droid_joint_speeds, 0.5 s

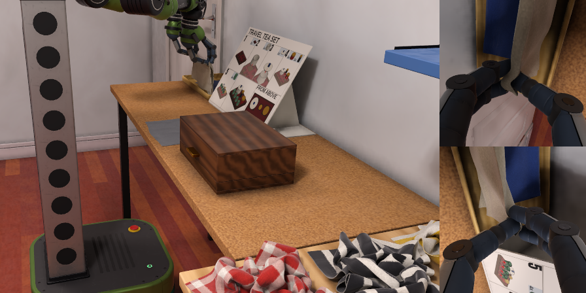R joints -48 9 84 8 -95 47, 438 121 912, 54 7 -84, 84 -1 54, 0, tips 0 -1 143, 12 4 148, -12 13 143. L joints 17 -11 106 1 -103 -18, 438 299 912, 54 -6 -84, -84 -2 -54, 0, tips 0 3 144, 12 -4 147, -12 -10 143. Torso joints 781. Base. Camera -164 -1586 1263, 34 87 -35, 94 -35 3

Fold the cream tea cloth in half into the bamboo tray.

[0.05, 0.07, -0.22, 0.01, 0.14, -0.07, 1.00, 0.000, 0.000, 0.000, 0.000, 0.000, 0.000, 0.000, 0.000, 0.000, -0.02, 0.09, -0.20, 0.01, 0.09, 0.02, 1.00, 0.000, 0.000, 0.000, 0.000, 0.000, 0.000, 0.000, 0.000, 0.000, 0.000, 0.000, 0.000, 0.000]
